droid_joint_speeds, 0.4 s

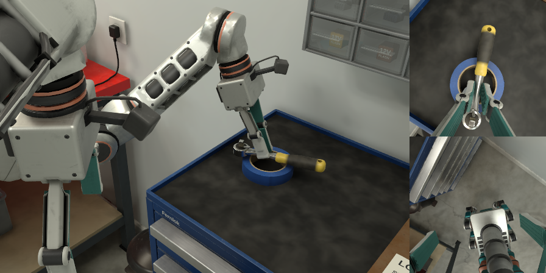R joints 122 5 -92 91 -94 111 -131, 417 41 219, 0 0 -100, 0 -100 0, 144. L joints 56 23 2 74 149 146 94, 704 446 56, 34 -15 -93, -41 -91 0, 14. Torso joints 311. Camera 544 -337 603, 4 83 -55, 100 -4 0

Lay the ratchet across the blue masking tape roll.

[0.00, 0.00, 0.00, 0.00, 0.00, 0.00, 0.00, 0.00, 0.00, -0.04, 0.05, -0.01, -0.08, 0.01, -0.05, 1.00, 0.000]
